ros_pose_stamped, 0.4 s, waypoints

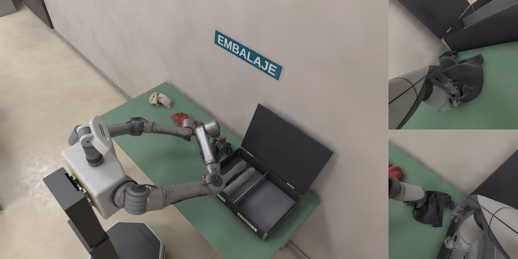R 729 -116 204, -27 2 -96, 96 -9 -27, 44, tips 14 21 134, 25 80 135, 7 81 135, -11 81 131. L 787 29 17, 1 -1 -100, -74 68 -1, 0, tips 17 -41 135, 27 -55 136, 7 -58 135, -11 -52 132. Base. Camera -154 -811 1603, 47 47 -75, 72 -69 2
right_pose: {position: {x: 0.7294, y: -0.1161, z: 0.2038}, orientation: {x: -0.733, y: -0.667, z: 0.091, w: 0.099}}
right_gripper: {position: 0.0439}
right_thumb: {thumb_x: 0.0136, thumb_y: 0.0207, thumb_z: 0.1342}
right_index: {index_x: 0.0248, index_y: 0.0804, index_z: 0.1353}
right_middle: {middle_x: 0.0067, middle_y: 0.0811, middle_z: 0.1353}
right_ring: {ring_x: -0.0113, ring_y: 0.0813, ring_z: 0.1314}
left_pose: {position: {x: 0.7873, y: 0.0290, z: 0.0172}, orientation: {x: -0.402, y: 0.916, z: -0.006, w: 0.004}}
left_gripper: {position: 0.0000}
left_thumb: {thumb_x: 0.0169, thumb_y: -0.0409, thumb_z: 0.1348}
left_index: {index_x: 0.0270, index_y: -0.0549, index_z: 0.1359}
left_middle: {middle_x: 0.0073, middle_y: -0.0585, middle_z: 0.1348}
left_ring: {ring_x: -0.0115, ring_y: -0.0519, ring_z: 0.1317}
base: {forward: 0.0000, left: 0.0000, turn_left: 0.000}

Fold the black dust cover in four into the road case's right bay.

right_pose: {position: {x: 0.7304, y: -0.1163, z: 0.2030}, orientation: {x: -0.733, y: -0.667, z: 0.091, w: 0.099}}
right_gripper: {position: 0.0440}
right_thumb: {thumb_x: 0.0138, thumb_y: 0.0210, thumb_z: 0.1340}
right_index: {index_x: 0.0248, index_y: 0.0806, index_z: 0.1353}
right_middle: {middle_x: 0.0067, middle_y: 0.0813, middle_z: 0.1354}
right_ring: {ring_x: -0.0114, ring_y: 0.0812, ring_z: 0.1313}
left_pose: {position: {x: 0.7778, y: 0.0341, z: 0.0257}, orientation: {x: -0.420, y: 0.908, z: -0.005, w: 0.004}}
left_thumb: {thumb_x: 0.0205, thumb_y: -0.0717, thumb_z: 0.1208}
left_index: {index_x: 0.0206, index_y: -0.0381, index_z: 0.1280}
left_middle: {middle_x: 0.0059, middle_y: -0.0503, middle_z: 0.1311}
left_ring: {ring_x: -0.0115, ring_y: -0.0517, ring_z: 0.1313}
